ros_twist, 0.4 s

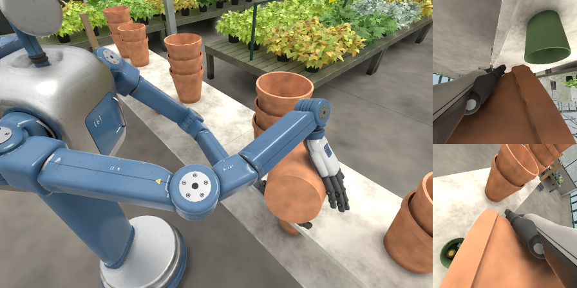R 902 -32 1195, -29 3 -96, 78 -58 -25, 39, tips 76 149 105, 38 200 143, 6 218 145, -25 206 138, -57 174 121. L 891 -38 1170, 90 11 42, -40 59 70, 42, tips 79 -148 105, 38 -204 137, 6 -218 145, -25 -205 138, -57 -175 120. Camera 640 -580 1863, -9 73 -68, 99 10 -3

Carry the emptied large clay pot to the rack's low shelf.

right_twist: {linear: {x: -0.070, y: 0.013, z: 0.000}, angular: {x: 0.40, y: -0.13, z: 0.00}}
right_gripper: {position: 0.040}
right_thumb: {thumb_x: 0.000, thumb_y: 0.000, thumb_z: 0.000}
right_index: {index_x: 0.000, index_y: 0.000, index_z: 0.000}
right_middle: {middle_x: 0.000, middle_y: 0.000, middle_z: 0.000}
right_ring: {ring_x: 0.000, ring_y: 0.000, ring_z: 0.000}
right_little: {little_x: 0.000, little_y: 0.003, little_z: -0.002}
left_twist: {linear: {x: -0.074, y: 0.007, z: 0.000}, angular: {x: 0.40, y: -0.14, z: 0.02}}
left_gripper: {position: 0.042}
left_thumb: {thumb_x: 0.000, thumb_y: 0.000, thumb_z: 0.000}
left_index: {index_x: 0.000, index_y: 0.000, index_z: 0.000}
left_middle: {middle_x: 0.000, middle_y: 0.000, middle_z: 0.000}
left_ring: {ring_x: 0.000, ring_y: 0.000, ring_z: 0.000}
left_little: {little_x: 0.000, little_y: 0.000, little_z: 0.000}
